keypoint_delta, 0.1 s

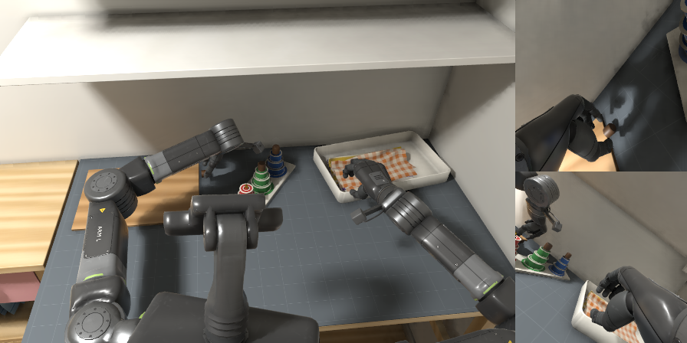R 246 748 792, -19 79 58, -24 -61 75, 30, tips 15 24 124, 21 69 125, 4 69 125, -13 70 122, -28 72 109. L -146 820 931, -36 93 -6, 16 0 -99, 22, tips 15 -21 124, 15 -72 126, 6 -43 75, -10 -40 66, -21 -39 59. Base. Camera 855, 0 67 74, 100 -1 0

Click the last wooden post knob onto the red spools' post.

R500500500499497503501503497t500500500i500501500m500500500r500500500l500500500 L499507501502499495500499504t500500500i500500500m500500500r499500500l500500500 B500500500
